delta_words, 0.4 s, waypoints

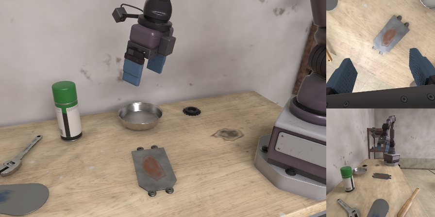R -37 193 549, -21 98 7, 45 3 89, 91. Camera 478, 1 46 89, 100 -3 0

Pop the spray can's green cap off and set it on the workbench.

R left 73 down 26 away 66 tipaway 4 ccw 6 tipleft 10
